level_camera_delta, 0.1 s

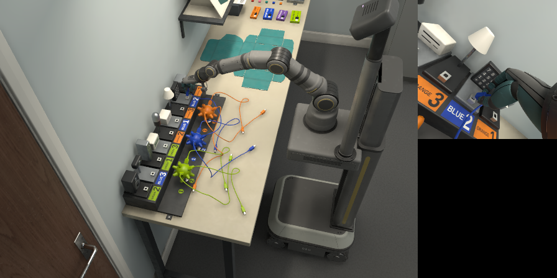R -192 1366 1439, -16 98 7, -92 -18 35, 2, tips 12 29 105, 13 50 106, 6 38 54. Base. Camera 1491, -5 77 64, 100 7 0

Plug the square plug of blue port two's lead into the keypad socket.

R499501500505499491498t501508498i501492498m500500500 B500500500
